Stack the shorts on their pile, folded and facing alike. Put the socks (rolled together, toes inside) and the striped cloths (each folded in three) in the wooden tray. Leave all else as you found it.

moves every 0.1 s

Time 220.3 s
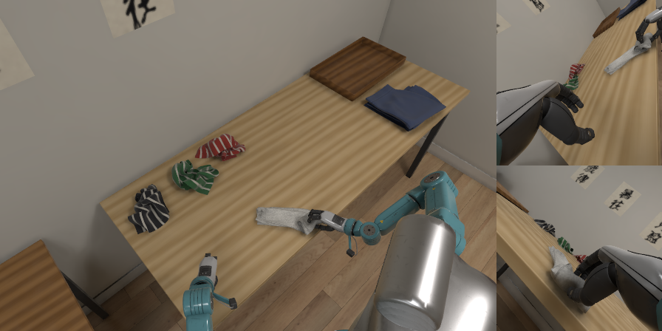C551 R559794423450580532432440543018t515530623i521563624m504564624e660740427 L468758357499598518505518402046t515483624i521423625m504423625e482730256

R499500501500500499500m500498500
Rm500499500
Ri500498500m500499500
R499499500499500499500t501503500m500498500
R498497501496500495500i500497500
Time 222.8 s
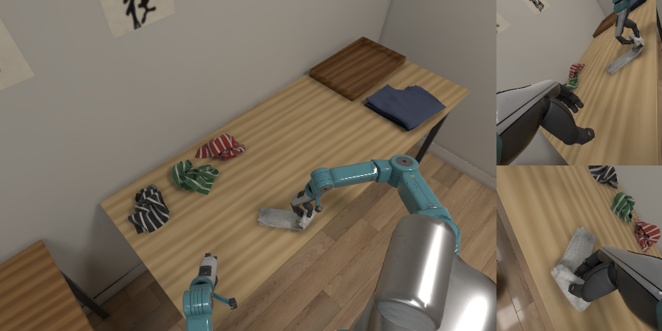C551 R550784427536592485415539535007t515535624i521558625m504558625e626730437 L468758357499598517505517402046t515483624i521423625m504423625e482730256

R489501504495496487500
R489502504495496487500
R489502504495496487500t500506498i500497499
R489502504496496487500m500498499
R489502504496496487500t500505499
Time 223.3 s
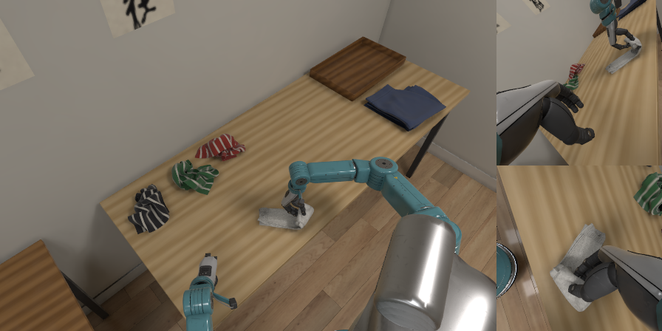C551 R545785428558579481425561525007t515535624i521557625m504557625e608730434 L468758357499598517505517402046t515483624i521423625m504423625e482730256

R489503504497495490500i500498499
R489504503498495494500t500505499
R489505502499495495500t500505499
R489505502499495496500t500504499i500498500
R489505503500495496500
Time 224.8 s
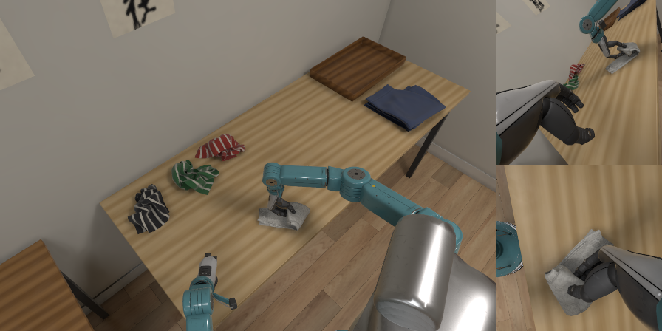C551 R535788431575565488436576510014t515532625i521561626m504561626e585730423 L468758357499598517505517402046t515483624i521423625m504423625e482730256

R493502500500497498500t500494500i500507500m500508500
R494502500500497498500t500499500i500501500m500502500
R494501500500498501500t500494500i500506500m500506500
R494500501501499505500t500499500i500501500m500501500
R494500501501500507500t500495500i500505500m500505500
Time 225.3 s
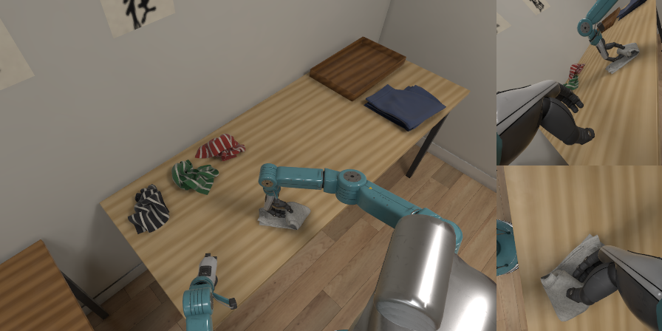C551 R532788431574567491434574508024t515527625i521566626m504566626e581729421 L468758357499598518505518402046t515483624i521423625m504423625e482730256

R494501501501500507500t500499500i500501500m500501500
R494501501501500507500t500496500i500504500m500504500
R494500501501500507500t500499500i500501500m500501500
R494500501501500507500t500496500i500504500m500503500e508498506
R494501501501500507500t500499500i500501500m500501500
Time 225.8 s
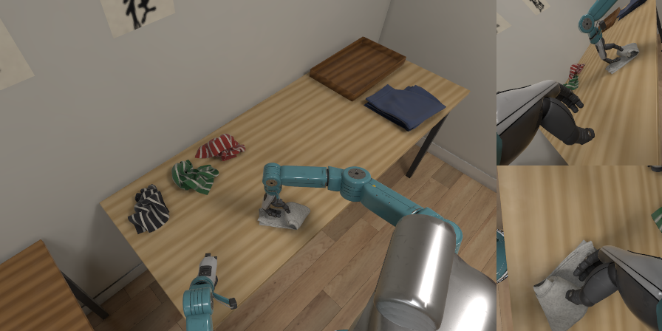C551 R528789432565576492425565509032t515523625i521570626m504570626e585730424 L468758357499598518505518402046t515483624i521423625m504423625e482730256

R494500501501500509500t500497500i500503500m500503500
R495500500501500510500t500499500i500501500m500501500
R496500501501500510500t500497500i500503500m500503500
R495500501501500510500t500499500i500501500m500501500
R495500501501500510500t500497500i500503500m500503500
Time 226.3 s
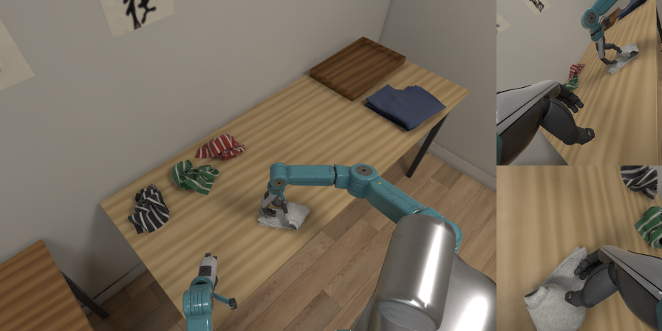C551 R525789432550586494414551510037t515521625i521573626m504573626e592731428 L468758357499598518505518402046t515483624i521423625m504423625e482730256

R495500501501500510500t500499500i500501500m500501500
R496500501501500510500t501496500i500503500m500503500
R496501500501500509500
R497501500501500506500
R499500500t500499500
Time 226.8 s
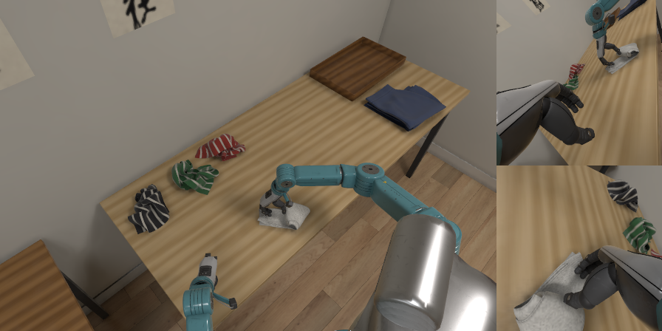C551 R522790432537593495408538511044t515517625i521576626m504576626e598733430 L468758357499598518505518402046t515483624i521423625m504423625e482730256

hold
hold
hold
R504495500501500505500t500499500i500502500m500502500
R507490499501500510500
R510488499502500513500t500495500i500505500m500505500
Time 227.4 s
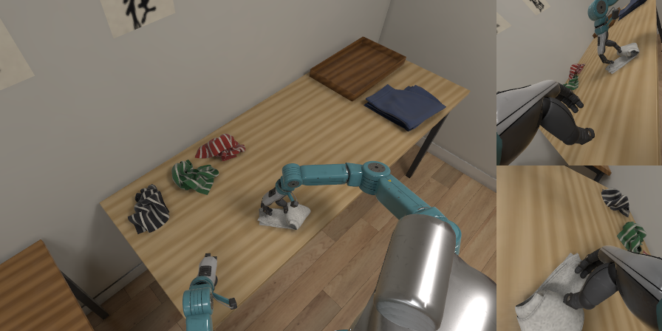C551 R524787432529596496405529511047t515516625i521578626m504578626e604733432 L468758357499598518505518402046t515483624i521423625m504423625e482730256

R509488499502500513500t500498500i500501500m500501500
R509488499501500513500t500494500i500506500m500506500
R509488499501500513500t500498500i500501500m500501500
R509488499501500513500t500493500i500507500m500507500
R509488499501500512500t500498500i500502500m500502500e528496504
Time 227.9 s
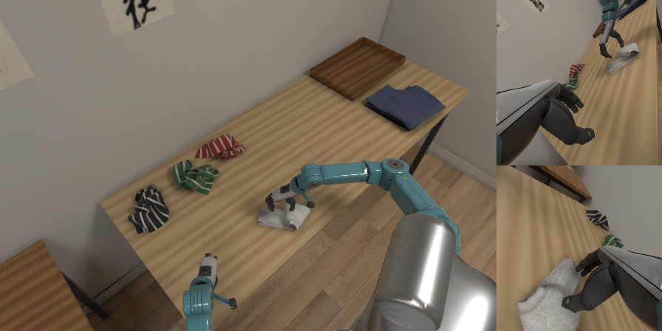C551 R528781432505600499401505512060t515510625i522584626m504584626e620733436 L468758357499598518505518402046t515483624i521423625m504423625e482730256

R509488499502500512500t500493500i500507500m500507500
R508489499502500512500i500505499
R505493499500500508500
hold
R500500500500500500500
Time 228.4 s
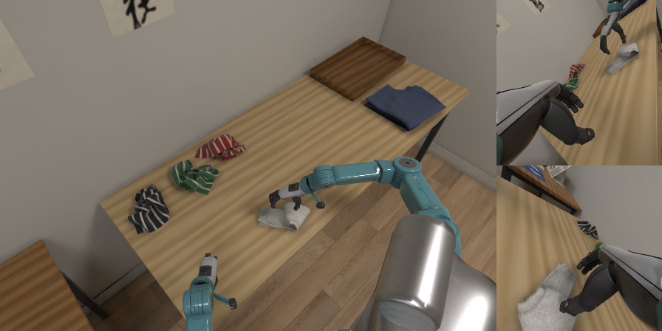C551 R530777431491600501401491512071t515504625i522590625m504590626e630732437 L468758357499598518505518402046t515483624i521423625m504423625e482730256

hold
R500500500
R506503500500500504500t500499499i500501500m501501499
R517508499501500510500
R526511499502500515500t500498500m500502500
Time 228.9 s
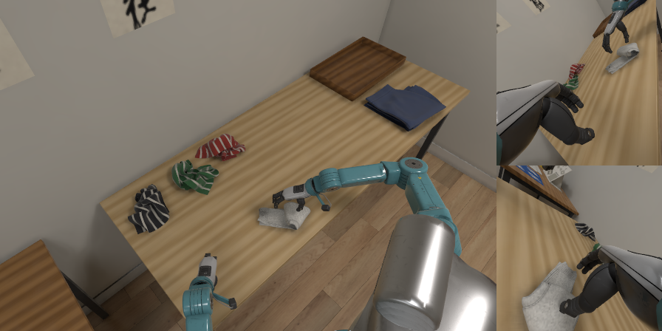C551 R534779431482598502402482512072t515503624i522591625m504590625e636733436 L468758357499598518505518402046t515483624i521423625m504423625e482730256

R528511498503500517500m500501500
R528512498503500517500i499501500m500501500
R527512498502500517500
R521512497501500514500t500498500i500502500m500502500
R510511497501499510500
